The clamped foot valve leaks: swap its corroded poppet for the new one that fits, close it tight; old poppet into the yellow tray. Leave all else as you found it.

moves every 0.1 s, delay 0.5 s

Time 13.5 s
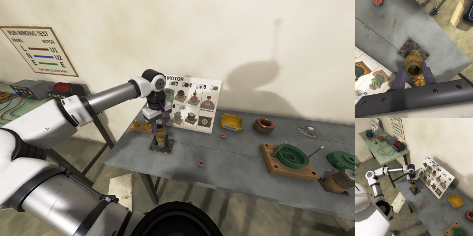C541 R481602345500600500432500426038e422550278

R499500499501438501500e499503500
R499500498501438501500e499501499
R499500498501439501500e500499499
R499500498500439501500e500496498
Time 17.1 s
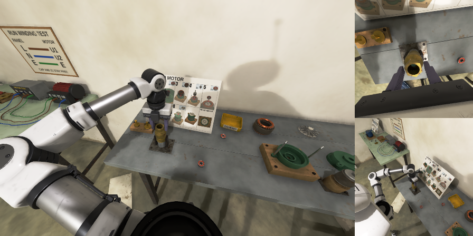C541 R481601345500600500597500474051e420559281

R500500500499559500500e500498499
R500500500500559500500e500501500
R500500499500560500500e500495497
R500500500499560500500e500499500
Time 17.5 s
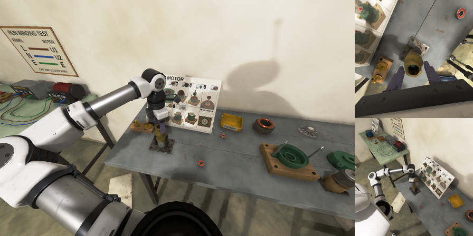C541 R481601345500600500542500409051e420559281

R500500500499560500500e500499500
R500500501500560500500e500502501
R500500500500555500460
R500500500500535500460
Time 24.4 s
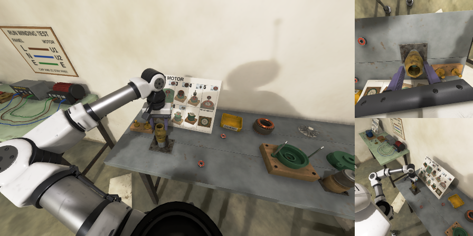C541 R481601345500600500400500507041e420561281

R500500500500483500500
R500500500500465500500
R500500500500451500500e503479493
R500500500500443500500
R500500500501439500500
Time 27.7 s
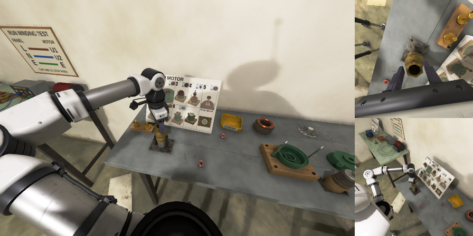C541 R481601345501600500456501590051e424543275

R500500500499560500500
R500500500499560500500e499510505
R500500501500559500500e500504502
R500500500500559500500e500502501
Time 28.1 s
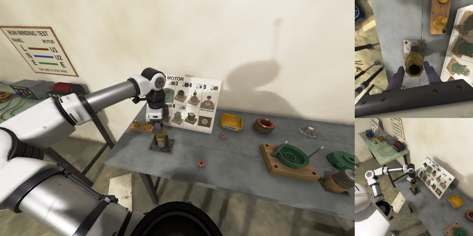C541 R481601345500600500500500600051e422549277

R500500500500560500500e500501501
R500500500500560500500e500498499
R500500500500560500500e500498499
R500500500499560500500e499504501
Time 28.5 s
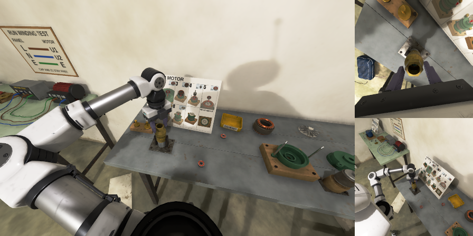C541 R481601345500600500583500556051e420558280

R500500500499559500500e500499500
R500500500500559500500
R500500500500560500500e500498499
R500501500499560500500
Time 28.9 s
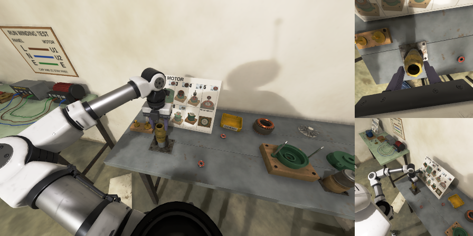C541 R481601345500600500596500472051e420558281

R500500500499560500500e500496498
R500500500500560500500e500499499
R500500500500560500500e501496499
R500500500500560500500e500501500
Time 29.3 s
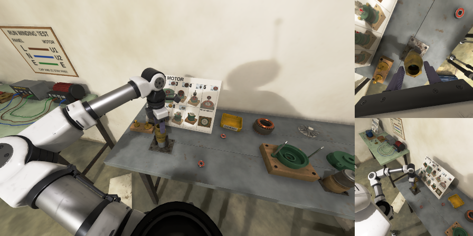C541 R481601345500600500541500409051e420559281

R500500500499559500500e500498499
R500500500500559500500e500500500
R500500500500556500460
R500500500500536500460
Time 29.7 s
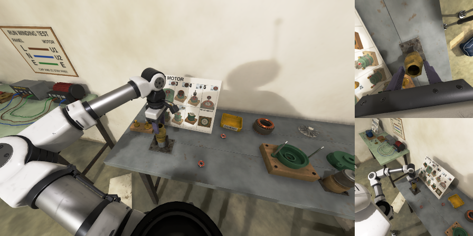C541 R481601345500600500456500410051e420558281

R500500500500514500460
R500500500500502501500
hold
R501500500500500500462
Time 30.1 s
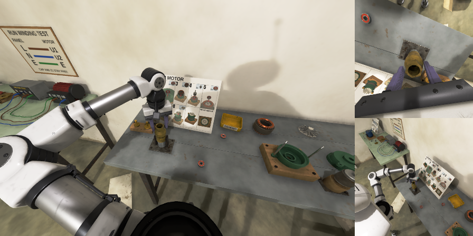C541 R481601345500600500403500475051e420558281

hold
hold
hold
hold
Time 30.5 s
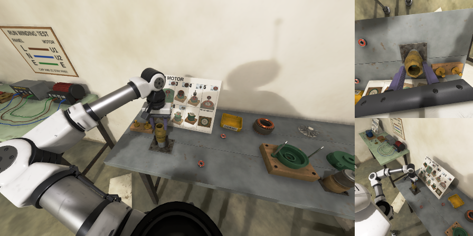C541 R481601345500600500400500507038e420561282

R500499500500485500500
R500498500500468500500
R500498500500453500500
R500498500500444500500e504476492
R500498500501440500500
R499497500501439500500
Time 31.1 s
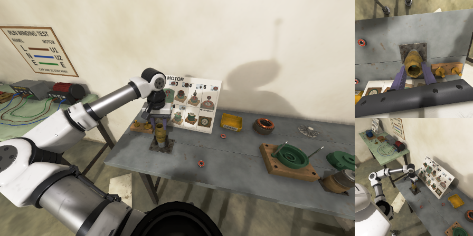C541 R481601345500600500400500506038e420561282

R499497500501438500500e503490496
R499497500501438500500e499502499
R499497499501439500500e500500499
R499497499501439500500e499502500
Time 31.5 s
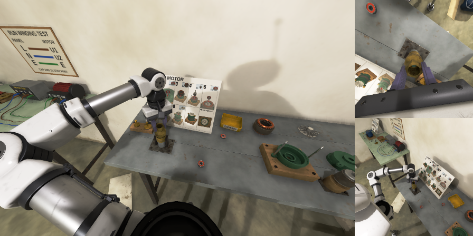C541 R481601345500600500421500439038e421554279

R499497499501438501500e500497498
R499496498501438501500e500499499
R499496498501439501500e500497497
R499496498501439501500e500500499
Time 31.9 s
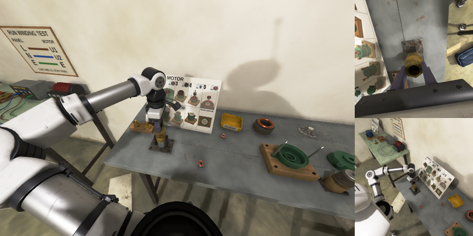C541 R481600345500600499498499400038e422549278

R499496498501438501500e500500499
R499496498500438501500e500499499
R500496497500439501500e500496498
R500495497500439501500e501495498
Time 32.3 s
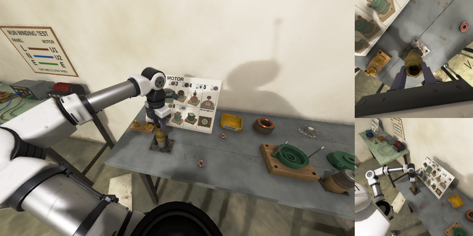C541 R481600345500600500569499428038e422549278

R500495497500439501500e500499500
R500495498500443501500e500498499
R501495498500464501500e501495499
R501497498500486500500
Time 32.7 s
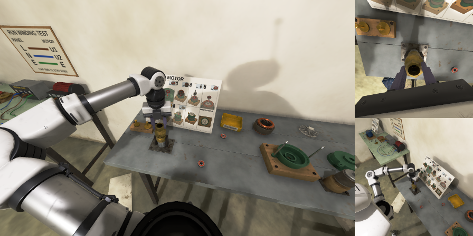C541 R481600345500600500598500520038e422549277

hold
R499500500500500500500
R500498500
R500493500
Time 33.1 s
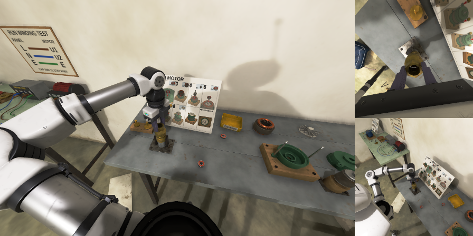C541 R481599345500600500551500586038e422549277

R499486500
R494478499
R486474497
R471480495
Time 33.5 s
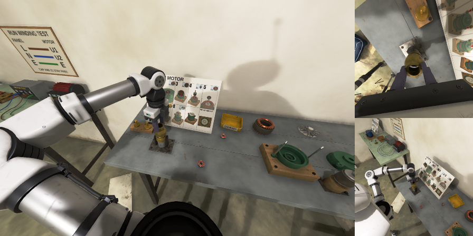C541 R481599345500600500546500589038e422548277

R458491492
R451501491
R453510491
R464525493
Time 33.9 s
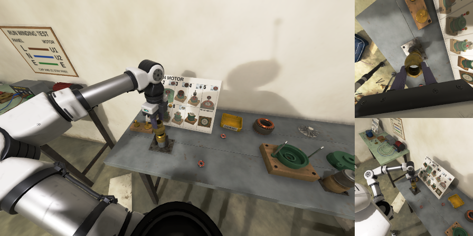C541 R480594345500600500547500588038e423546276

R477539496e489525487
R489548498
R496550499
R500544499
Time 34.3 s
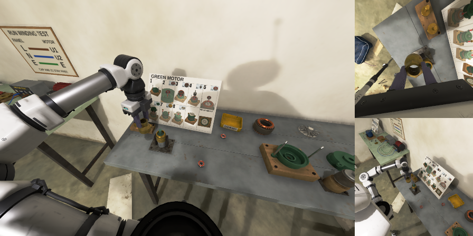C541 R462590342500600500547500589038e419547266

R501536499
R501526500
R500517500
R500509500
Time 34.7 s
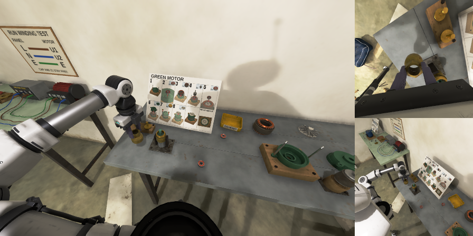C541 R453605340500600500547500589038e414557260

R500505499500500500513
R500501500
hold
hold
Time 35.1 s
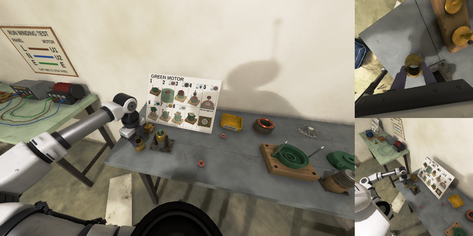C541 R453622340500600500546500589038e413564260

hold
hold
hold
hold
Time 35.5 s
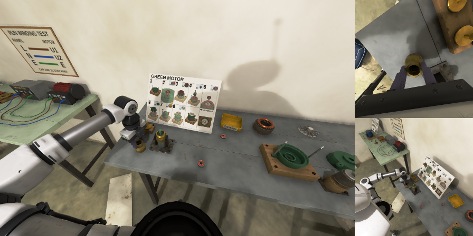C541 R453624340500600500546500589038e412565260

R500493500
R500483500
R500467500
R501455500
R506449501e506479504
R515451503
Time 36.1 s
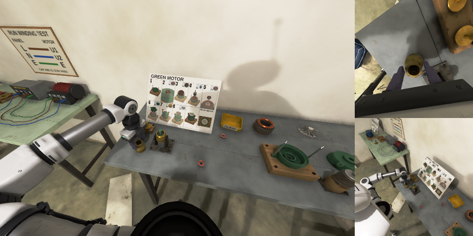C541 R453624340500600500546500589051e412565260

R530466506
R544484509
R549496510
R546501509
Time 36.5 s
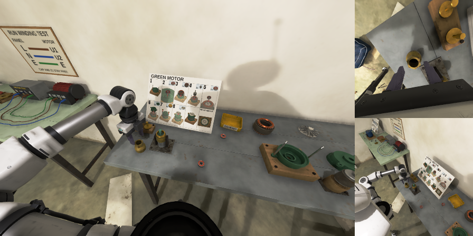C541 R453611340500600500546500589051e414559259

R535505506
R522507504
R511506502
R504504500
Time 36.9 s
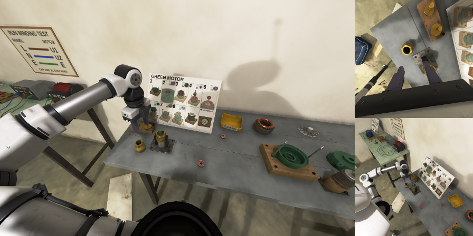C541 R465596342500600500547500589051e418551267

R500503500
hold
hold
hold
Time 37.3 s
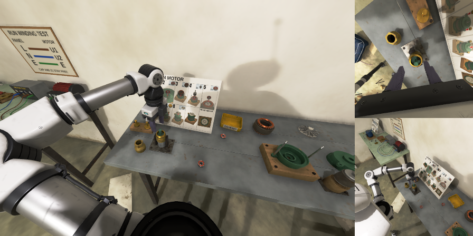C541 R480598345500600500547500588051e422548277

R500505500
R500511500
R499517501
R499518501
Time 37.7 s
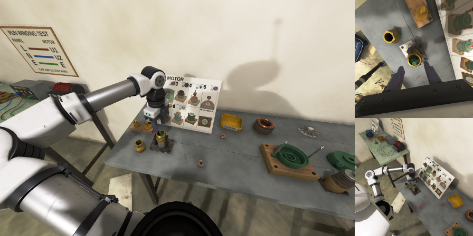C541 R481599345500600500547500589051e422548277

R499514501
R500507501
R500503500
hold
hold
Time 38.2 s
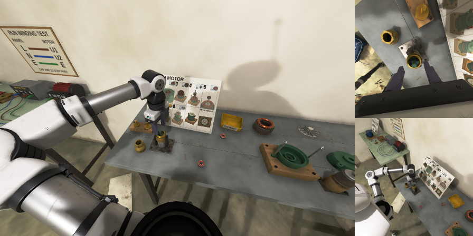C541 R480603345500600500547500589051e422550278

R500500500500500500460
R500500500500500500460
R500500500500500500460
hold
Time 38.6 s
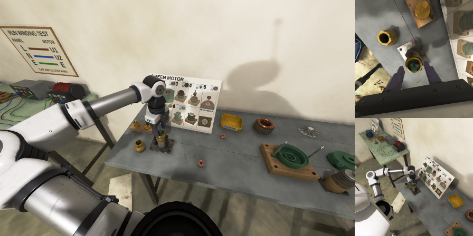C541 R480607346500600500547500589051e421552278

R500500500500500500460
R500500500500500500466
hold
hold
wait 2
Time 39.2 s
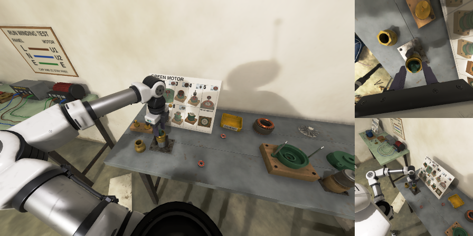C541 R480607346500600500547500589034e421552278

R500493500
R501485500
R502473500
R505465501500501500500
R520469502500507500500e510489513
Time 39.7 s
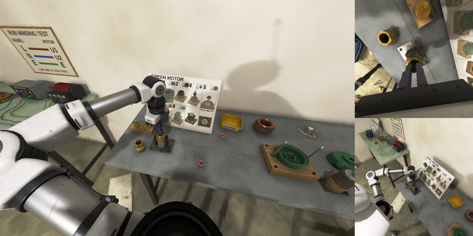C541 R480607346500600500547500589013e421552278

R537479504500513500500
R549490506500518500500
R554496506500520500500
R555499506500521500500
